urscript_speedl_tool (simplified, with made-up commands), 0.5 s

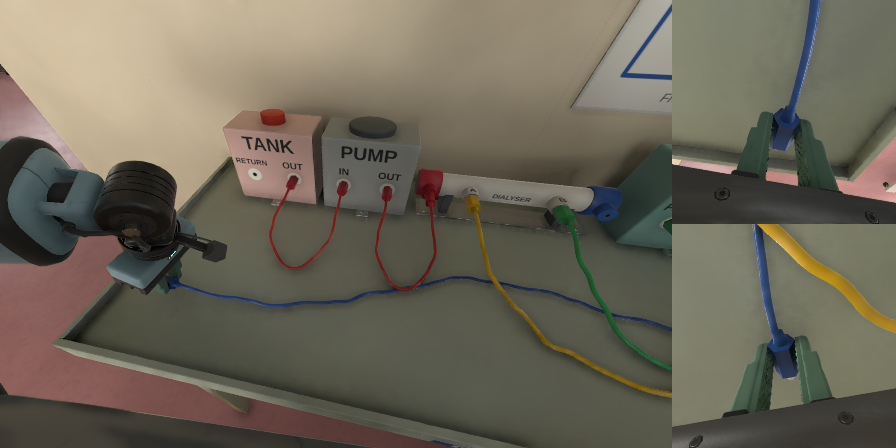R 792 387 156, 20 98 2, -15 1 99, 21. L -298 387 243, -32 94 8, -27 -1 -96, 21. Base. Head 6 45. Camera 441, 0 71 70, 100 0 0

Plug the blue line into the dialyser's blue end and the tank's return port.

right: speedl(in_tool([0.027, -0.209, -0.086, 0.07, 0.01, 0.39]), a=5)
right: rq_move(255)
left: speedl(in_tool([-0.035, 0.063, -0.075, -0.01, -0.01, -0.04]), a=5)
left: rq_move(255)
set_base([0.000, 0.000, 0.000])
set_head([0.00, 0.00])
